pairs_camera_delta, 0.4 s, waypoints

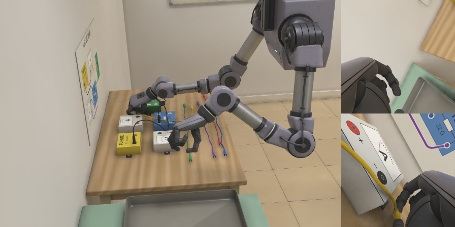R -180 11 2135, -26 72 65, -94 -3 -34, 0, tips 15 35 108, 22 55 110, 5 44 66, -12 41 58, -27 38 54. L 37 128 1404, -14 99 4, 98 15 -16, 10, tips 15 -29 108, 22 -64 109, 5 -44 74, -11 -40 66, -27 -38 59. Base. Camera 918, -6 -90 -42

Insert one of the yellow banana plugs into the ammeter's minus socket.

R: position x=-1 y=-23 z=-12 rotation rx=-5.1 ry=+4.0 rz=+1.1 thumb thumb_x=+3 thumb_y=+16 thumb_z=-8 index index_x=-1 index_y=-16 index_z=-11 middle middle_x=+0 middle_y=+1 middle_z=-4 ring ring_x=+0 ring_y=+2 ring_z=-2 little little_x=+0 little_y=+1 little_z=-3 | L: position x=+0 y=+0 z=+0 grip=+1 thumb thumb_x=-1 thumb_y=+1 thumb_z=+0 index index_x=+0 index_y=-1 index_z=+0 middle middle_x=+0 middle_y=+0 middle_z=+0 ring ring_x=+0 ring_y=+0 ring_z=-1 little little_x=+0 little_y=+0 little_z=+0 | base forward=+0 left=+0 turn_left=+0.0
